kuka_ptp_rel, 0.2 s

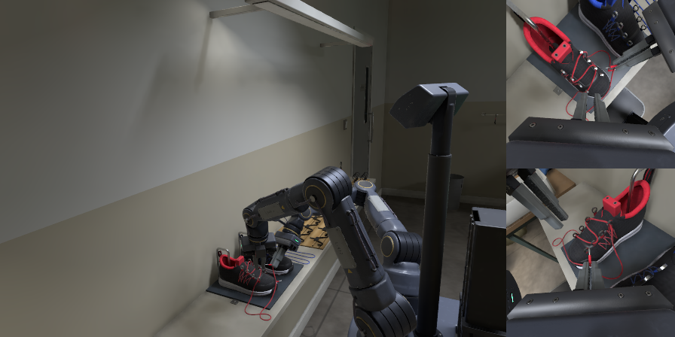R joints 50 57 78 109 -55 43 -12, 482 -71 84, 23 67 -70, 85 -48 -19, 4. L joints -36 30 -19 94 3 51 -37, 488 33 129, 13 -27 -95, -80 -59 6, 12. Torso joints 470. Base. Camera -27 975 719, 47 -85 -23, -88 -48 -4

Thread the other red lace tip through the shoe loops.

R: PTP_REL {A1 0.36, A2 1.33, A3 0.39, A4 0.05, A5 -2.46, A6 0.15, A7 -6.47}
R: GRIP(0.1)
L: PTP_REL {A1 -1.92, A2 0.48, A3 0.23, A4 0.58, A5 -4.26, A6 -1.40, A7 -2.67}
